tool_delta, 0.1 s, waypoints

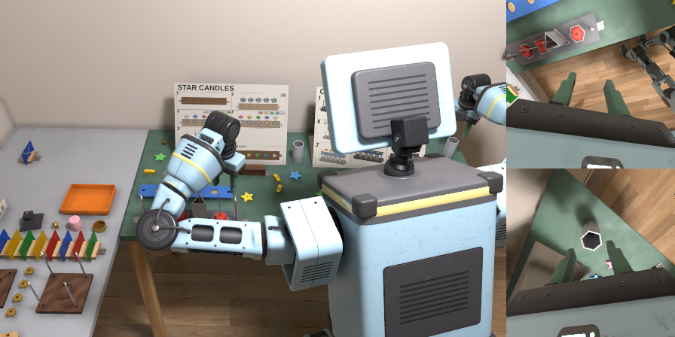R 778 1045 1326, -1 100 -1, 75 0 -66, 53. L -69 916 907, 0 100 -1, 86 0 -51, 48. Base. Camera 1164, 1 68 73, 100 -1 0

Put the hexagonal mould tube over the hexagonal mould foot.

R502500508500501499500 L500500500501500499501 B499500500
